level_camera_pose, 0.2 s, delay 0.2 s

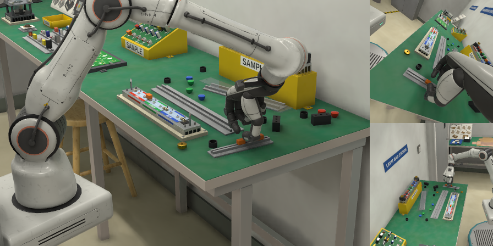R 133 654 1423, -2 100 3, -46 -4 89, 9, tips 24 45 155, 25 89 156, 9 62 105, -14 57 94, -30 55 85. Base. Camera 688, -1 39 92, 100 3 0
R533664606498600503454496589009t500500500i500500500m500500500r500500500l500500500 B500500500

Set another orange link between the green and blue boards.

Rl500500499
